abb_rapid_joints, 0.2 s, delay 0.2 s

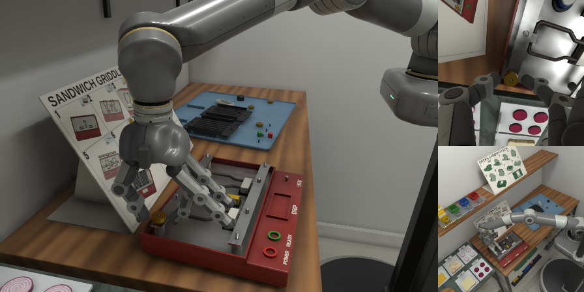R joints -38 69 14 42 -38 83 -164, 611 519 940, 0 0 -100, -99 -15 0, 35, tips 0 -30 176, 30 123 158, 0 28 178, -30 125 157. Torso joints 830. Base. Camera 403 980 1301, 20 -89 -42, -97 -23 3
MoveAbsJ [-38.1,69.3,14.3,42.1,-37.8,82.5,-164.2], vmax, fine, tool0;
g_MoveTo 34.7;
Set_thumb [0.0,-30.1,175.7];
Set_index [30.3,123.2,158.4];
Set_middle [0.0,27.9,178.1];
Set_ring [-30.3,124.5,157.1];
Set_torso [830.1];
Set_base [0.0,0.0,0.0];

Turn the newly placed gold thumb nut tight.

MoveAbsJ [-38.1,69.3,14.3,42.1,-37.8,82.5,-164.1], vmax, fine, tool0;
g_MoveTo 20.7;
Set_thumb [0.0,-22.5,175.8];
Set_index [30.3,124.8,156.8];
Set_middle [0.0,20.6,178.1];
Set_ring [-30.3,124.7,157.5];
